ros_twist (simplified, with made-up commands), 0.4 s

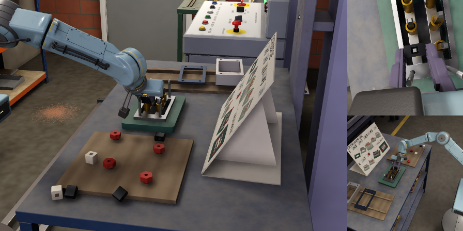R 708 66 81, 1 69 -73, 100 -1 0, 27. Base. Camera 1020 -1163 615, -15 89 -43, 99 17 0

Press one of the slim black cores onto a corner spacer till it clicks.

twist: {linear: {x: 0.000, y: 0.000, z: -0.002}, angular: {x: 0.00, y: -0.01, z: 0.00}}
gripper: {position: 0.042}
cmd_vel: {linear: {x: 0.000, y: 0.000}, angular: {z: 0.000}}
